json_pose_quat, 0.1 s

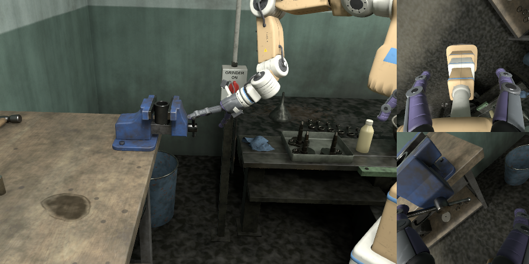R 224 -629 943, 43 -64 -64, -88 -15 -44, 126, tips 0 -102 126, 0 102 129. L 282 -26 1160, 0 0 -100, 0 -100 0, 126, tips 0 75 146, 0 -74 147. Camera 957 83 1400, -64 -64 -43, -72 70 3
{"right": {"position": [0.224, -0.629, 0.943], "rotation": [0.076, 0.634, -0.646, 0.419], "gripper": 0.126, "thumb": [0.000, -0.102, 0.126], "index": [0.000, 0.102, 0.129]}, "left": {"position": [0.282, -0.026, 1.160], "rotation": [0.001, -1.000, 0.000, 0.000], "gripper": 0.126, "thumb": [0.000, 0.075, 0.146], "index": [0.000, -0.074, 0.147]}}

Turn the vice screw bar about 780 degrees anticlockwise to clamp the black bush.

{"right": {"position": [0.230, -0.621, 0.935], "rotation": [0.081, 0.644, -0.637, 0.416], "thumb": [0.000, -0.110, 0.119]}, "left": {"position": [0.281, -0.026, 1.160], "rotation": [0.000, -1.000, 0.000, 0.000]}}
